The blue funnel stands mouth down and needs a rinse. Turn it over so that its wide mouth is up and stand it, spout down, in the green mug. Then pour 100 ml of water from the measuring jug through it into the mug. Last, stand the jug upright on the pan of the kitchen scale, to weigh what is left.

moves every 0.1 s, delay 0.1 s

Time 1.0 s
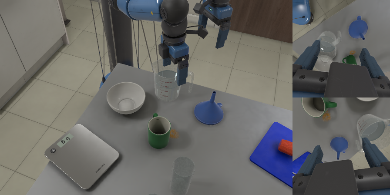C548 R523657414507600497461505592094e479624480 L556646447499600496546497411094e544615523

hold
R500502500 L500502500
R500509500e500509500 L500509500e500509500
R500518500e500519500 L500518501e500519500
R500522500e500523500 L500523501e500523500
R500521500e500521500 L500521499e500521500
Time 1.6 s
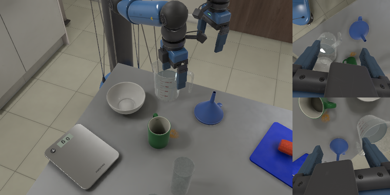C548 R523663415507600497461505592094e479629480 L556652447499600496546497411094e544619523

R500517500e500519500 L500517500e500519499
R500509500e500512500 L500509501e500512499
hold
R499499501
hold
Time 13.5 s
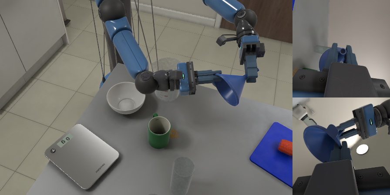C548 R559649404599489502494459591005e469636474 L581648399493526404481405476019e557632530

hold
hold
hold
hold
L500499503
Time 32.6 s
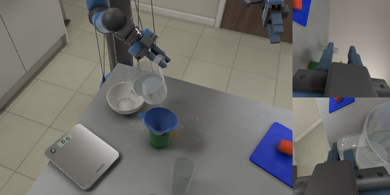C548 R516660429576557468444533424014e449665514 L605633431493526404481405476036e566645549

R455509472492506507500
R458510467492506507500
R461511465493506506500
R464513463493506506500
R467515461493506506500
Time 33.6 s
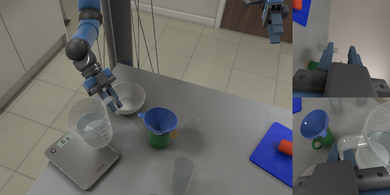C548 R476677390555558440425503434014e442662503 L605633430493526404481405476036e566645549

R488519479493505506500
R492516487495504505500
R495513493496503504500
R499509497
R500508500499501502516
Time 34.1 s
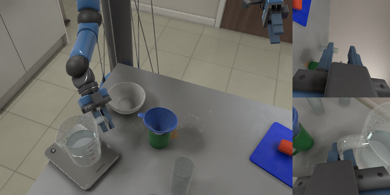C548 R469688379545557431420491441014e442661500 L605633430493526404481405476036e566645549

R500504501
R500503502
hold
hold
hold
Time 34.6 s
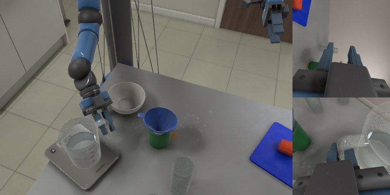C548 R470691379543557430419489442025e442661500 L605633431493526404481405476036e566645549

hold
hold
R500500500
hold
hold
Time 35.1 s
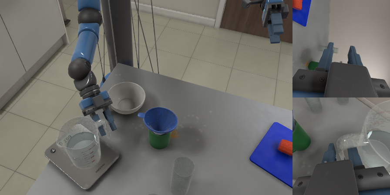C548 R470691379543557430419489442030e442661500 L605633431493526404481405476036e566645549

R498497504
R495493509
R490488515
R487483521
R486481524
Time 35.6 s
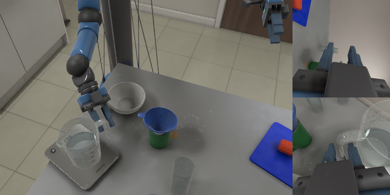C548 R467688383543557430419489442030e441662504 L605633430493526404481405476036e566645549

R486481523
R490486517
R494492510
R497496504
hold
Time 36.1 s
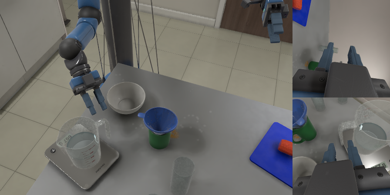C548 R461680393543557430419489442030e440665512 L605633431493526404481405476036e566645549

L500500500
R500500500
hold
hold
hold
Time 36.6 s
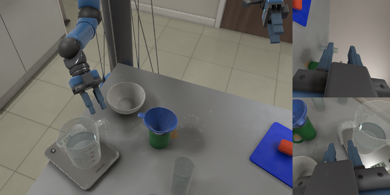C548 R461680393543557430419489442030e440665512 L605633431493526404481405476036e566645549

hold
hold
hold
hold
hold
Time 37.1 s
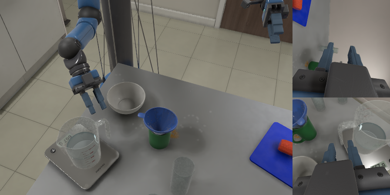C548 R461680393543557430419489442030e440665512 L605633431493526404481405476036e566645549

hold
hold
hold
hold
hold
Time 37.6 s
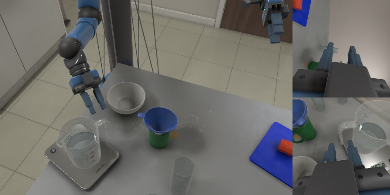C548 R461680393543557430419489442030e440665512 L605633431493526404481405476036e566645549

done
